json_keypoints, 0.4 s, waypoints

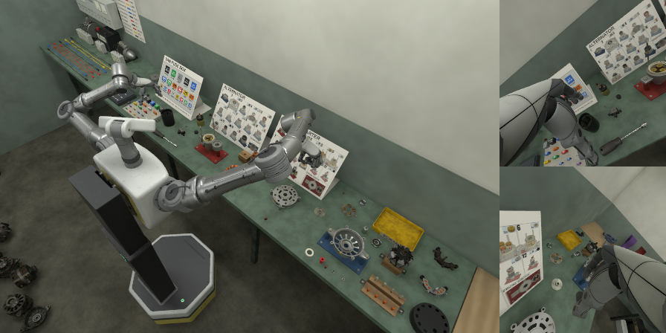R 627 -474 280, -9 -8 -99, 17 -98 6, 18, tips 16 27 122, 17 75 124, 7 47 80, -11 44 71. L 432 456 306, 0 0 -100, -100 0 0, 104, tips 9 10 133, 25 -112 135, 6 -113 135, -11 -113 131. Base. Camera -209 -816 1254, 50 42 -76, 66 -76 2
{"right": {"points": [637.6, -465.0, 399.4, 623.7, -455.3, 279.1, 630.4, -492.9, 281.4], "thumb": [15.8, 26.7, 122.1], "index": [17.2, 75.0, 123.8], "middle": [6.9, 47.2, 79.8], "ring": [-10.8, 43.6, 71.0]}, "left": {"points": [431.5, 455.8, 425.6, 370.0, 455.8, 305.4, 493.7, 455.9, 305.8], "thumb": [8.8, 9.9, 133.1], "index": [24.9, -112.5, 134.8], "middle": [6.5, -112.6, 135.3], "ring": [-11.4, -113.3, 131.3]}, "base": [0.0, 0.0, 0.000]}

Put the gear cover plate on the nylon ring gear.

{"right": {"points": [637.5, -464.9, 399.4, 623.7, -455.4, 279.1, 630.4, -493.0, 281.4], "thumb": [15.7, 26.5, 122.0], "index": [17.0, 75.0, 123.8], "middle": [6.9, 46.7, 79.6], "ring": [-10.8, 43.2, 70.4]}, "left": {"points": [431.4, 456.0, 425.6, 370.0, 455.8, 305.4, 493.7, 455.9, 305.8]}, "base": [10.4, -75.3, 0.000]}
